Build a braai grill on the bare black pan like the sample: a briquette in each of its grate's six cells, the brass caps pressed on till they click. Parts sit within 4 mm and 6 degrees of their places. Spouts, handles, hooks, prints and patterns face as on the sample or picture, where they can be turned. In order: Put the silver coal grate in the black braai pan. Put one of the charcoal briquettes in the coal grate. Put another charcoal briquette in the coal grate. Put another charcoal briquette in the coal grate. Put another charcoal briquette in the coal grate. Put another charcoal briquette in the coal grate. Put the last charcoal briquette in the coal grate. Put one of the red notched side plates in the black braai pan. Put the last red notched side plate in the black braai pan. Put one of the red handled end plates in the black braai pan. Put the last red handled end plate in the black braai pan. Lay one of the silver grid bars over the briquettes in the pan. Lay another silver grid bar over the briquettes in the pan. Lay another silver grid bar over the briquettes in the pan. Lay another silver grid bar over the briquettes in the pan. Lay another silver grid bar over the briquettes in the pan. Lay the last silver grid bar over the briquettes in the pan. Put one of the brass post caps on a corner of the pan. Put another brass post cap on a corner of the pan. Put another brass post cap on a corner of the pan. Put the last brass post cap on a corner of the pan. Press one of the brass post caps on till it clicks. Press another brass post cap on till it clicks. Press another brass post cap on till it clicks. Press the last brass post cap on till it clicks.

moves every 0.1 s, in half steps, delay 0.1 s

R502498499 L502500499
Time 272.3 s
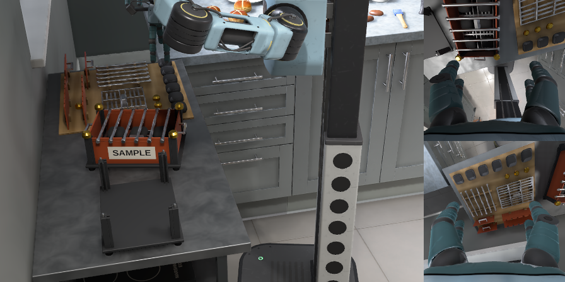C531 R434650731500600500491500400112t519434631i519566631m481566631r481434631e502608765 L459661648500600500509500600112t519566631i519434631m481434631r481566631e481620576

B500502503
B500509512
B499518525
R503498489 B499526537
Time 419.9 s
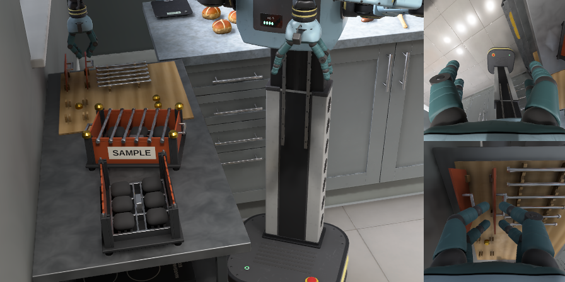C531 R379706754500600500598500519014t519485631i519515631m481515631r481484631e455647768 L548661607500600500406500533112t519566631i519434631m481434631r481566631e624620610

hold
R504512503
R504528503e501518497
R504538503e501518497
R503536501
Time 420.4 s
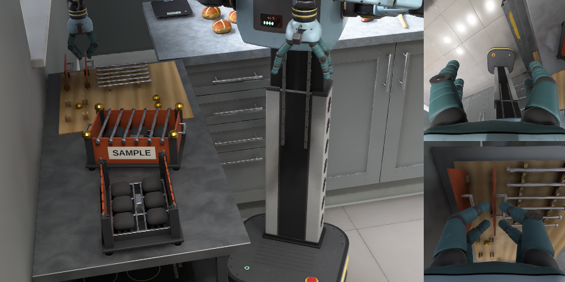C531 R379708754500600500598500519014t519485631i519515631m481515631r481484631e455647768 L548661607500600500406500533112t519566631i519434631m481434631r481566631e624620610

R504524503
R503512501
hold
hold
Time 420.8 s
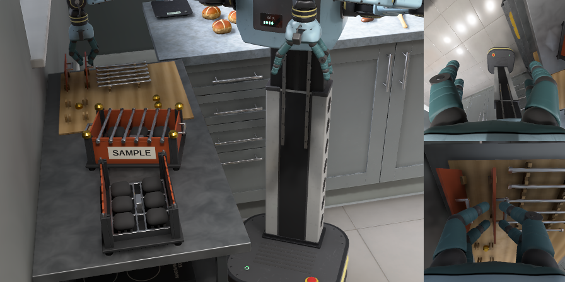C531 R379713754500600500598500519014t519485631i519515631m481515631r481484631e455649768 L548661607500600500406500533112t519566631i519434631m481434631r481566631e624620610

hold
Rt500504500i500496500m500495500r500505500
hold
Rt500504500i500496500r500505500
Rt500504500i500496500m500495500r500505500
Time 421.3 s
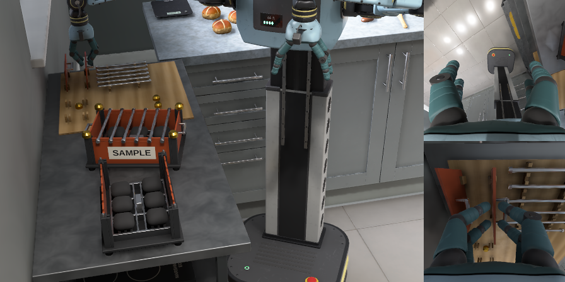C531 R379713754500600500598500519008t519488631i519512631m481512631r481488631e454649768 L548661607500600500406500533112t519566631i519434631m481434631r481566631e624620610

Rt500504500i500496500m500495500r500505500
Rt500504500i500496500r500505500
Rt500504500i500496500m500499500r500501500
Rt500504498i500493497m500492496r500508496
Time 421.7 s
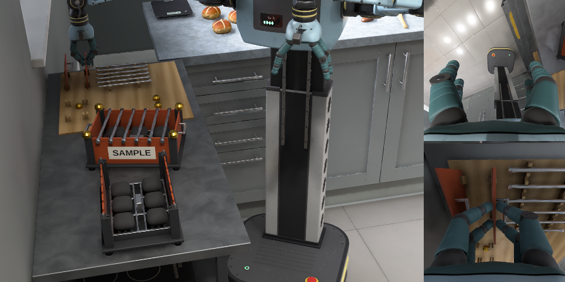C531 R380713754500600500598500519002t519491631i519509631m481509631r481491632e455649768 L548661607500600500406500533112t519566631i519434631m481434631r481566631e624620610

Rt500512493i500479489m500478488r500521488
Rt500520487i500468478m500467478r500532478
R503494501t500522486i500467475m500466475r500534475
R503478501t500521487i500468476m500467476
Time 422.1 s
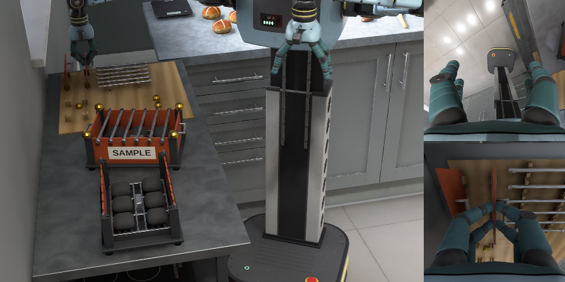C531 R379713754500600500598500519000t519493630i519507630m481507630r481493630e454649768 L548661607500600500406500533112t519566631i519434631m481434631r481566631e624620610

R504458498r500533476
R507434487500496500500t500520488
R514420470500492500500e505482504
R526412442500482500500
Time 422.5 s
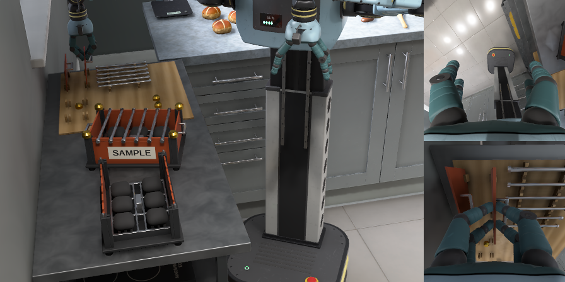C531 R380706753500600500598500520000t519494629i519507630m481507630r481493630e455647768 L548661607500600500406500533112t519566631i519434631m481434631r481566631e624620610

R535416415500474500500
R540420394500468500500
R545424385499466498500e487490491
R545428381499466498500e479490486
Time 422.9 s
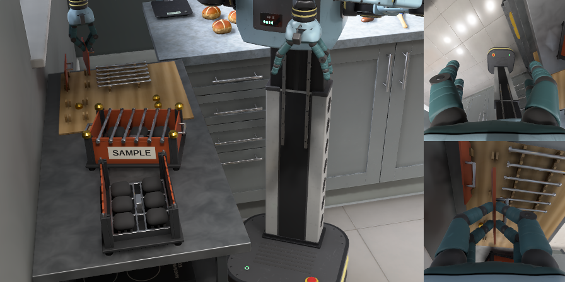C531 R385693739500600501594500534000t519494629i519507630m481507630r481493630e456644769 L548661607500600500406500533112t519566631i519434631m481434631r481566631e624619610

R546430380499464498500e473474482
R547438377499464498500e467466474 Le500502500
R550446373499464498500e465458471
R552456368499464498500e455470460
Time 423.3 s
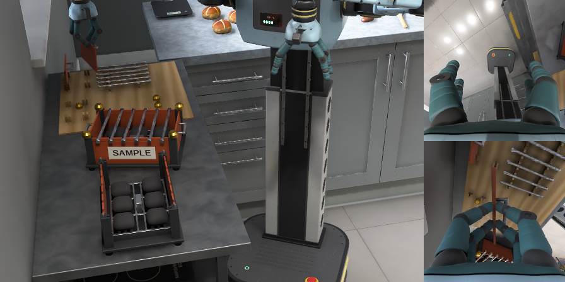C531 R392682719500600501585500552000t519494629i519507630m481507630r481493630e452640767 L548661607500600500406500533112t519566631i519434631m481434631r481566631e624619610

R552466365499464498500
R552476364499464498500
R552486364499464498500
R552492364499464498500
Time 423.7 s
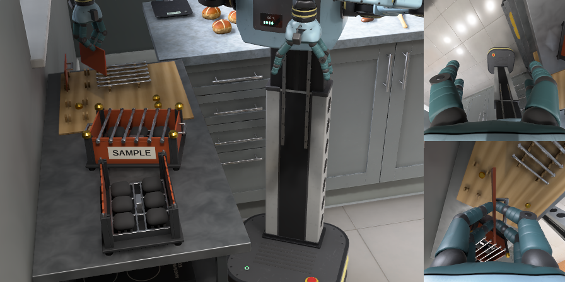C531 R400677697500600501573499568000t519494629i519507630m481507630r481493630e444636759 L548661607500600500406500533112t519566631i519434631m481434631r481566631e624619610

R553494363500464500500
R554496364500464500500
R554496364500464500500
R552496365497466499500
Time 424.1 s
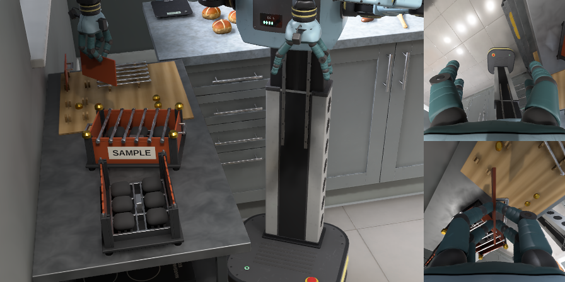C531 R408677674500600502557498582000t519494629i519507630m481507630r481493630e434636746 L548661607500600500406500533112t519566631i519434631m481434631r481566631e624619610

R552496364497466499500
R552496364497466499500
R554498364500464500500e476510371 Le497502499
R554498364500464500500
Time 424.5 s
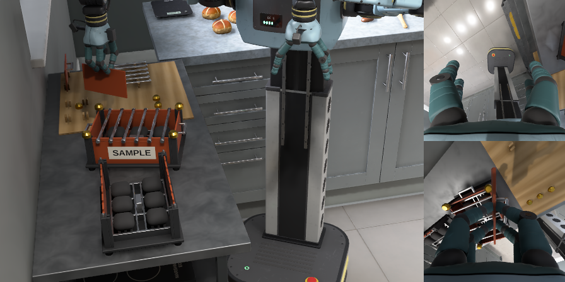C531 R417677649501600503538497593000t519494629i519507630m481507630r481493630e426639721 L548661607500600500406500533112t519566631i519434631m481434631r481566631e624619610

R552498365498464501500
R552500365498466501500
R552504365498466501500
R552508365498466501500
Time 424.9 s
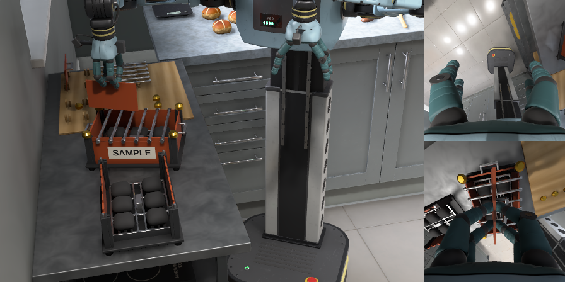C531 R425678626501600503518497598000t519494629i519507630m481507630r481493630e427640699 L548661607500600500406500533112t519566631i519434631m481434631r481566631e624620610

R552510365498464501500
R552512365498464501500
R552514368499466503500
R549514376499468503500
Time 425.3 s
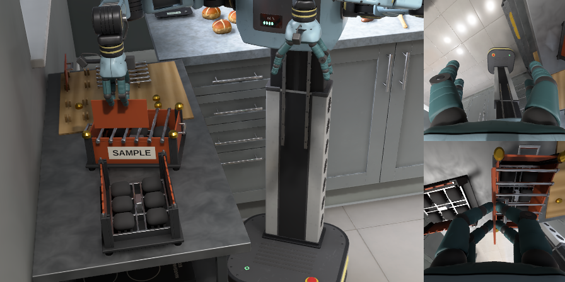C531 R433680603500600504498496600000t519494629i519507630m481507630r481493630e435640677 L548661607500600500406500533112t519566631i519434631m481434631r481566631e624620610

R545514390499470503500
R534514417496478502500
R522516446496484502500
R510512475
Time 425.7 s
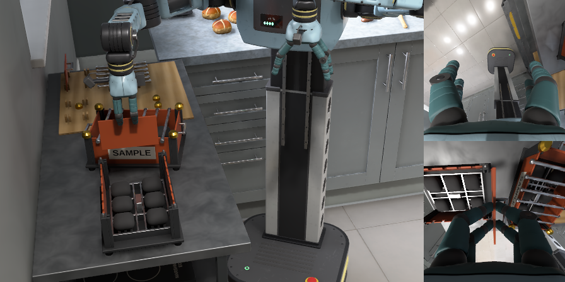C531 R439683588500600504485496599000t519493629i519507630m481507630r481493630e446639664 L549661606500600500406500533112t519566631i519434631m481434631r481566631e624620610

hold
hold
hold
hold
